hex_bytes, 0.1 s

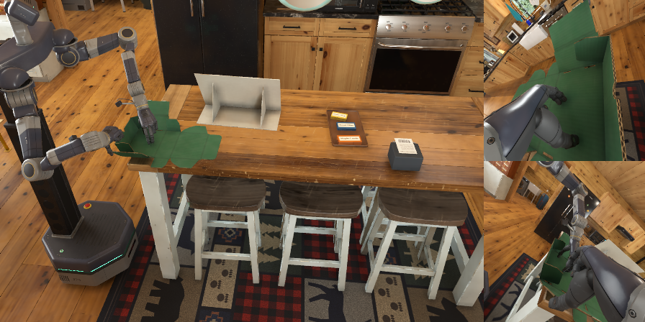R -573 1042 1441, 5 92 39, 12 -39 91, 45, tips 15 -1 125, 17 75 108, 6 43 74, -10 40 66, -21 39 59. L -482 1153 1649, 1 100 0, -47 1 88, 73, tips 15 -3 124, 24 -90 125, 6 -91 125, -10 -40 66, -22 -39 60. Base. Camera 1170, -1 62 78, 100 2 0

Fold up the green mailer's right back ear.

7907877DD84E80C804BCA8008008008057CF7ED8008008008008008008008008008008008008008008003F3800800800800800800800800800800800800800800800800800800
